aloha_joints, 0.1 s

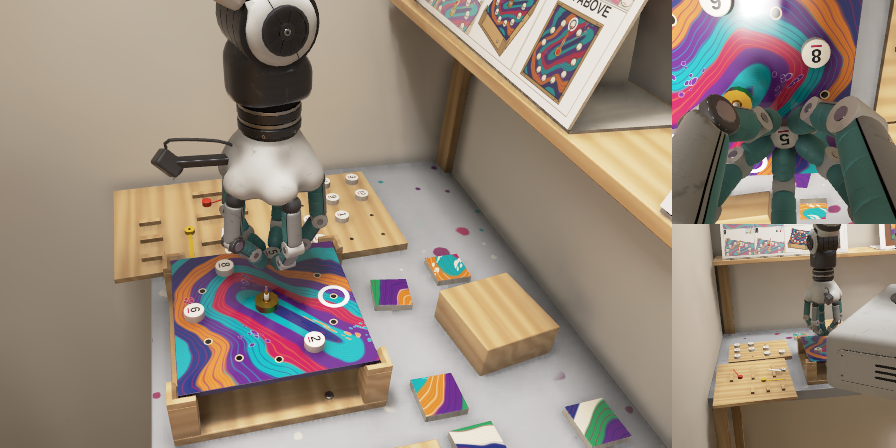R joints 41 28 123 0 29 -19, 388 -282 111, 0 0 -100, 93 -37 0, 17, tips 0 -17 145, 17 -5 145, 10 13 145, -10 13 145, -15 -5 145. Torso joints 787. Base. Camera -54 -497 510, 77 25 -59, 35 -94 5
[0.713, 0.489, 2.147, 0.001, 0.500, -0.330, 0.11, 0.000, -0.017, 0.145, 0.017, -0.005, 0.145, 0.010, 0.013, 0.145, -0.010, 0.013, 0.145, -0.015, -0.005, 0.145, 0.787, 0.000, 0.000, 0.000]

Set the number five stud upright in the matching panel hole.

[0.795, 0.381, 2.307, 0.001, 0.457, -0.395, 0.02, 0.000, -0.016, 0.144, 0.014, -0.005, 0.143, 0.008, 0.011, 0.143, -0.008, 0.011, 0.143, -0.013, -0.004, 0.144, 0.787, 0.000, 0.000, 0.000]
